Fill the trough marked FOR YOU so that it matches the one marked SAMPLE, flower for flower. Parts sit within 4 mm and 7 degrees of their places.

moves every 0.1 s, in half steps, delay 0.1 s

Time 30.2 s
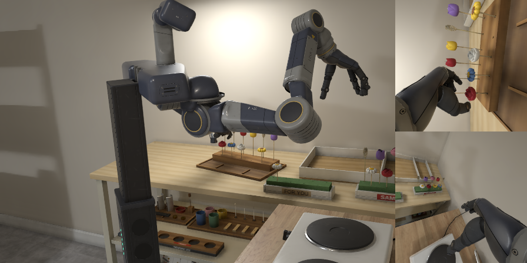C515 R601564569501600501598499521096t515488623i521606624m504606625r487607622l472604602e555567511 L520654785494572569404514477033t515486624i515420626m506456574r490459566l479461560e439570729

hold
L499510504
L499520510
L499522510
L498518508
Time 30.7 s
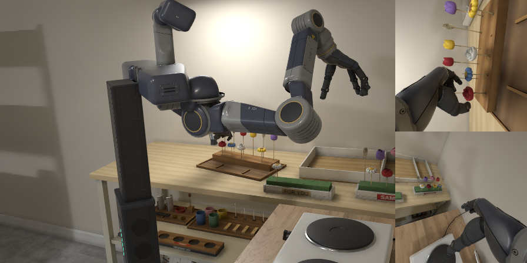C515 R601564569501600501598499521096t515488623i521606624m504606625r487607622l472604602e555567511 L520657787494572569404514477033t515486624i515420626m506456574r490459566l479461560e439572730

L498514508
L498510508
L499506502
hold
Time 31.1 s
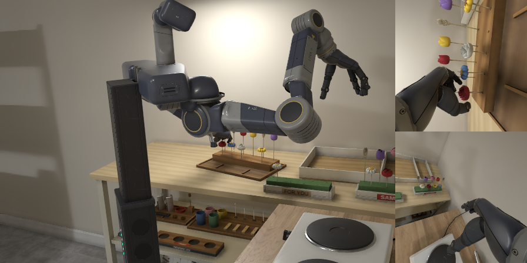C515 R601564569501600501598499521096t515488623i521606624m504606625r487607622l472604602e555567511 L520660789494572569404514476033t515486624i515420626m506456574r490459566l479461560e440577730

hold
Lt500496500i500504500
L498498499t500495500i500505500
Lt500495500i500505500
Lt500496500i500506500
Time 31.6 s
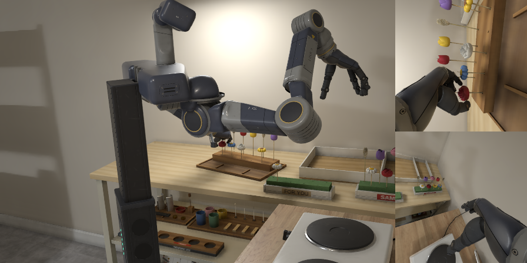C515 R601564569501600501598499521096t515488623i521606624m504606625r487607622l472604602e555567511 L520660789494572569404514477028t515483624i515424626m506456574r490459566l479461560e440577730

Lt500496500i500506500
Li500506500
Lt499500500i500502500
Lt500495499i500506498m500500499r500500499l500499499
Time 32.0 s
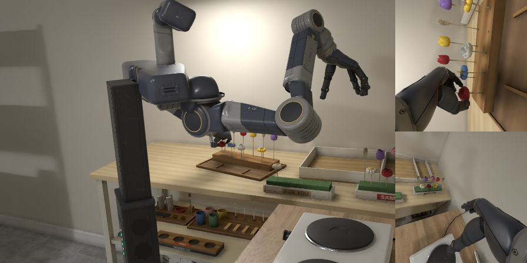C515 R601564569501600501598499521096t515488623i521606624m504606625r487607622l472604602e555567511 L520660789494572569404514477023t515481624i515429626m506456574r490459566l479461560e440577730

Lt501490498i501510497m500500497r500500497l501500497
Lt501488498i501511497
Li501510498m500500497r500500497l501499497
Lt501488498m500500497r500500497l501500497
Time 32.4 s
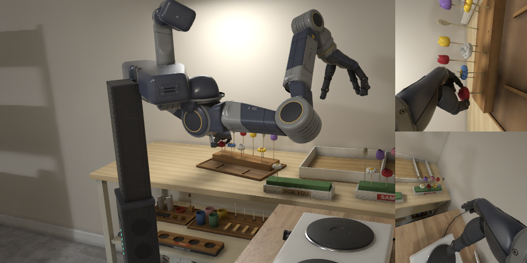C515 R601564569501600501598499521096t515488623i521606624m504606625r487607622l472604602e555567511 L520660789494572569404514477022t515480624i515430625m506456572r490459564l479461557e440577730

Li501510498m500500497r500500497
Lm500500497r500500497l500500498
hold
Lm500500497r500499497l500500498
hold
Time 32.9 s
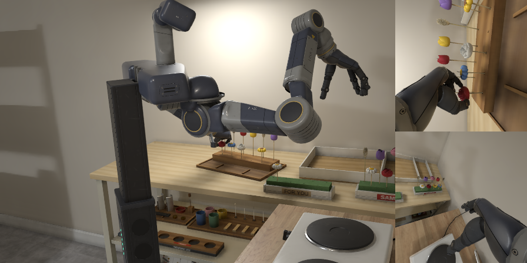C515 R601564569501600501598499521096t515488623i521606624m504606625r487607622l472604602e555567511 L520660789494572569404514477021t515479624i515430625m507456568r490460560l479460554e440577730

Lm500500497r500499497l500499498
L496490501497500497500
L493480502496500494500m500499498r499499498
L494464500
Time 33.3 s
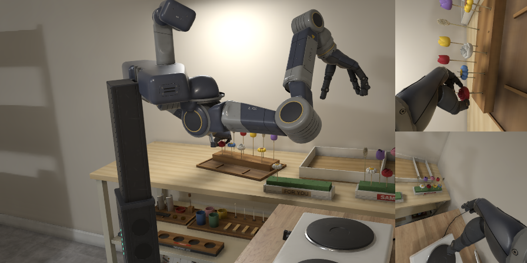C515 R601564569501600501598499521096t515488623i521606624m504606625r487607622l472604602e555567511 L520660789495573568404515477021t515479624i515430625m507456564r490459557l479460552e439576729

L495454496m500499499r499499499l500499499
L491454489
L483460475e486454491
L472472455500498500500e473466485
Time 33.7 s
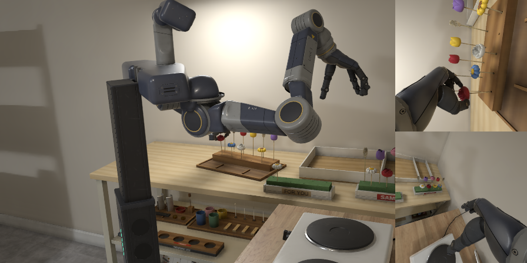C515 R601564569501600501598499521096t515488623i521606624m504606625r487607622l472604602e555567511 L519651788496574567404516476022t515479624i515430625m507455563r490458556l478459551e437569729

L473484434e469480484
L509492421501496498500e500488500
L549498413501494498500e546500521
L571502410499494502500
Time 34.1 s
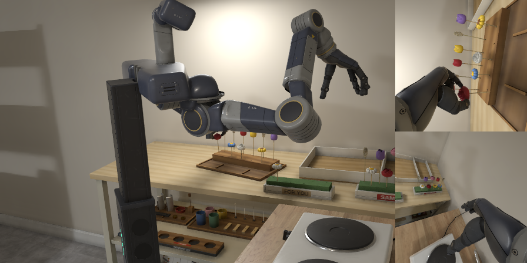C515 R600564569501600501598499521096t515488623i521606624m504606625r487607622l472604602e555567511 L516647775495574567405517475022t515479624i515430625m507455563r490458556l478459551e433563726

L578500409499492502500
L578500409500492500500e591530530
L574498408500494500500e602534522
L574498408500494500500e606540515
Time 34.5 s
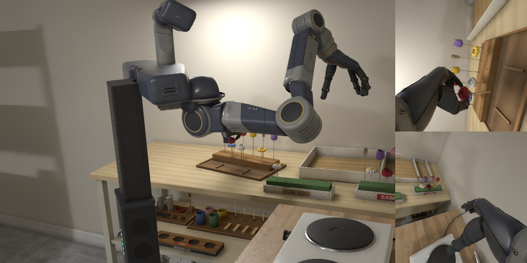C515 R601564570501600501598499521096t515488623i521606624m504606625r487607622l472604602e555567511 L533647755491574567406517469022t515479624i515430625m507455563r490458556l478459551e450568733

L573498410500492500500e614546505
L575498411500492500500e620550493
L577500411502494501500e621546482
L575500411502494501500e621542470
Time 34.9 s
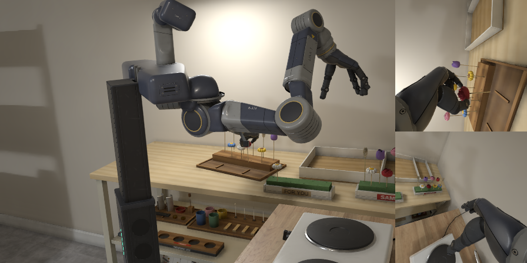C515 R601564569501600501598499521096t515488623i521606624m504606625r487607622l472604602e555567511 L550647735488574566408517464022t515479624i515430625m507455563r490458556l478459551e475577734

L575498411500492500500e617540458
L573498410500492500500e612538446
L573498410500494500500e607532436
L575498411500494500500e601524428
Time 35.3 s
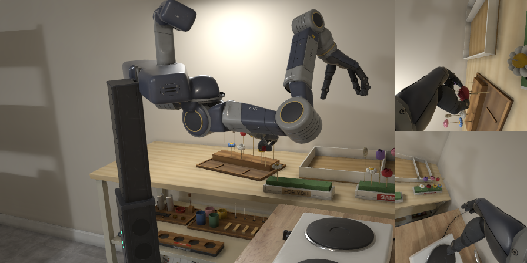C515 R601564569501600501598499521096t515488623i521606624m504606625r487607622l472604602e555567511 L567647715484574566410516459022t515479624i515430625m507455563r490458556l478459551e501586725

L575498411500494500500e595516419
L567500408501494498500e585514414
L555500408501496498500t500489498r500499500e569514415
L526500414e551514426
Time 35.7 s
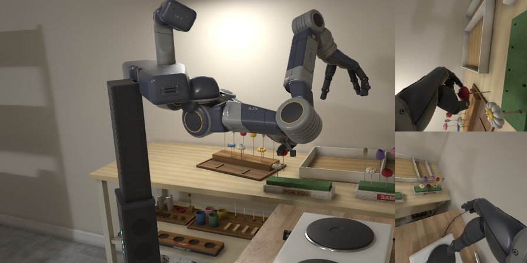C515 R601564569501600501598499521096t515488623i521606624m504606625r487607622l472604602e555567511 L584647695480574565412516455022t515479624i515430625m507455563r490458556l478459551e522591707

L498502422500498500500e533512443
L483502442
L481502462499500497500
L487502481
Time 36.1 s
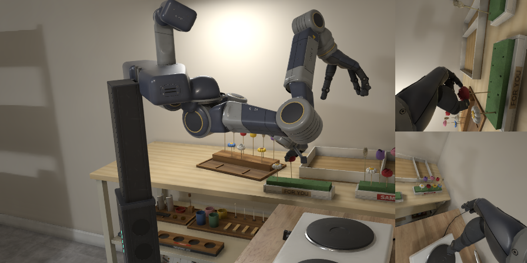C515 R601564569501600501598499521096t515488623i521606624m504606625r487607622l472604602e555567511 L586648678479573565413516453022t515479624i515430625m507455563r490457556l478459551e530593694

hold
hold
hold
hold
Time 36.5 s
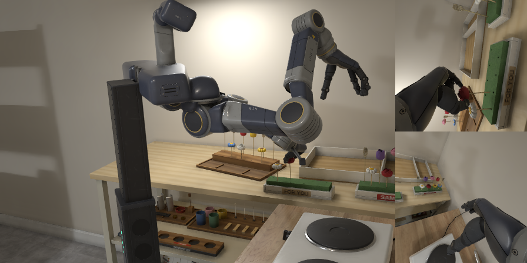C515 R601564569501600501598499521096t515488623i521606624m504606625r487607622l472604602e555567511 L585648675480574564413517453022t515479624i515430625m507455563r490457556l478459551e530594693

hold
L495498503
L494498504
hold
hold
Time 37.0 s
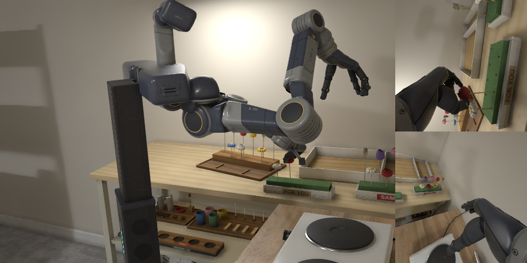C515 R601564569501600501598499521096t515488623i521606624m504606625r487607622l472604602e555567511 L584648675480574564413517453022t515479624i515430625m507455563r490457556l478459551e530594694

hold
L498506499
L497514497
L497516497
L498514499500500500500
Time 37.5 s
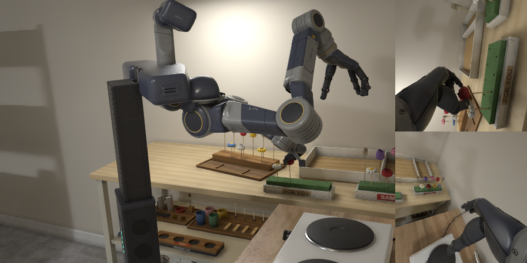C515 R601564569501600501598499521096t515488623i521606624m504606625r487607622l472604602e555567511 L584650675480574564413517453022t515479624i515430625m507455563r490457556l478459551e530595693

hold
hold
hold
L501508504497500501500
L506518506497500503500
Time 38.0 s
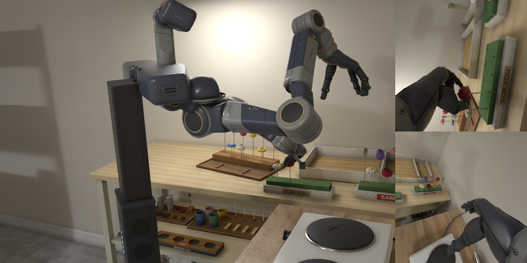C515 R601564569501600501598499521096t515488623i521606624m504606625r487607622l472604602e555567511 L584652675479574564413517453022t515479624i515430625m507455563r490457556l478459551e530596693

L504524506
L499524502499500502500t500491499i501508499
L497518501t500497500i500503500
L497512501t501501500i500499500
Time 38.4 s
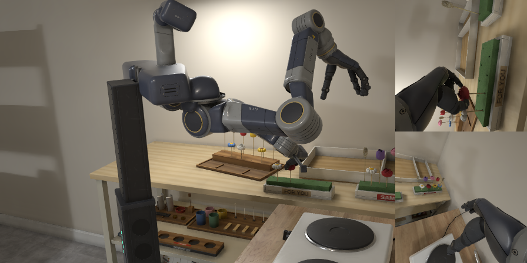C515 R601564569501600501598499521096t515488623i521606624m504606625r487607622l472604602e555567511 L586657675478574563413514453022t514479624i515430625m507455563r490457556l478459551e530598692

Lt501502500i500498500
Lt501503500i500497500
Lt500504500i500496500
Lt500505500i500493500m500501505r500502503l500501503
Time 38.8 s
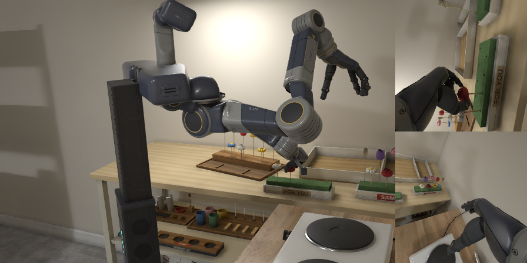C515 R601564569501600501598499521096t515488623i521606624m504606625r487607622l472604602e555567511 L586658675478574563413514453025t515482624i515428625m507455563r490457556l478459551e529599691

Lm500500506r500501503
Lm500500506r500502507l501502506
L496496499m500500506r500500504l501501503
L501480490r500501503e508484494
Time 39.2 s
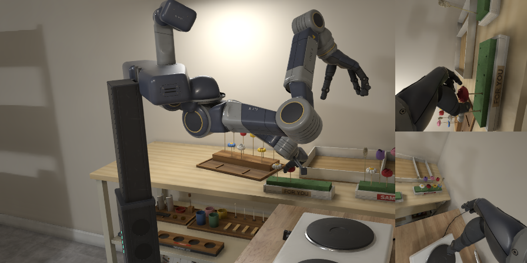C515 R601564569501600501598499521096t515488623i521606624m504606625r487607622l472604602e555567511 L586658675478574563413514453033t514486624i515421625m507455569r490458560l478460554e529599691

L504462480m500501504r500500502l500500502
L499454489500502500500
L491458510502506501500r500500502
L471470552503514503500r500500502l501500502
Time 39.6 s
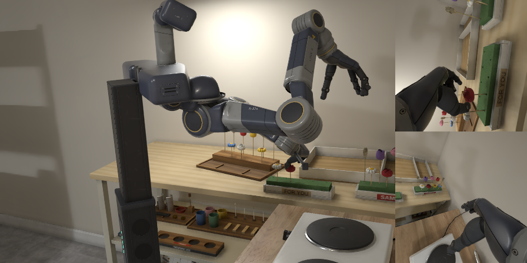C515 R601564569501600501598499521096t515488623i521606624m504606625r487607622l472604602e555567511 L586651673478574563412514454033t515487624i515421625m507456574r490459564l478461557e531595691

L455482588503520505500e448472597
L447490607503524505500r500501501e428468607
L443494610504524506500r500501501e415466601
L444496608504524506500e405460591
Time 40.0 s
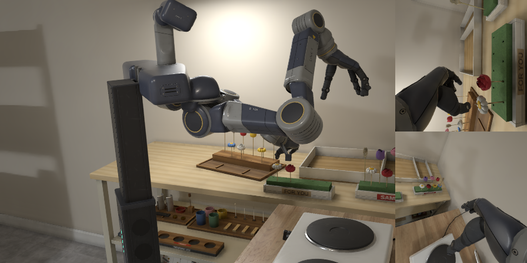C515 R601564569501600501598499521096t515488623i521606624m504606625r487607622l472604602e555567511 L579647689486572568406512467033t515487624i515421625m507456574r490459566l479461559e520590709

L445498606504524506500e396456580
L445500606504524506500e390450567
L447500607504524506500e386448554
L455504607504522506500e393448539
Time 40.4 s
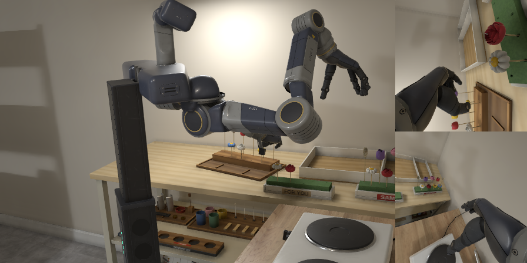C515 R601564569501600501598499521096t515488623i521606624m504606625r487607622l472604602e555567511 L567646714496569572401509486033t515487624i515421625m507456574r490460566l479461559e497579728

L466510605503518505500e410456524
L489520591501514503500e446478510
L511526577502508501500
L520524557500504500500
